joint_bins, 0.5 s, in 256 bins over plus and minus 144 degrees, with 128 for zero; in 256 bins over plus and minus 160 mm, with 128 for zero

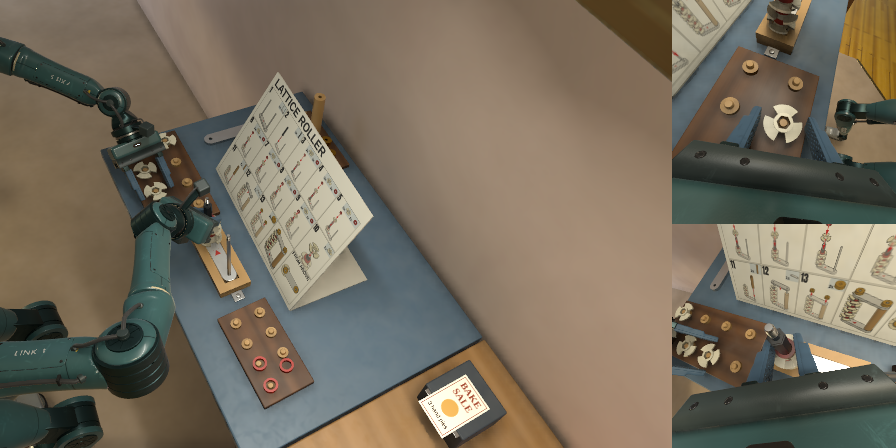R joints 102 30 -112 103 -125 43 64, 569 -33 104, 61 35 -71, 50 -87 0, 27. L joints 84 51 -102 90 -52 45 -65, 511 141 31, 10 -70 -71, -99 -14 0, 62. Torso joints 317. Base. Camera 310 -730 1131, 39 45 -81, 85 -50 13

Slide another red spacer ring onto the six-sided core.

127 128 128 128 127 128 128 90 128 128 128 128 128 128 128 50 128 128 128 128
